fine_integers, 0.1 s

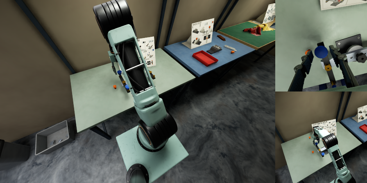R 597 -32 165, 0 0 -100, -5 -100 0, 54. Base. Head -27 55. Camera -16 102 719, 51 -26 -82, -46 -89 0
59738,-3200,16535,-31398,748,1,5372,0,0,0,-4743,9601

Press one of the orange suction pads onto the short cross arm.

58891,-3058,18184,-31415,735,7,5369,24,17,1,-4732,9596
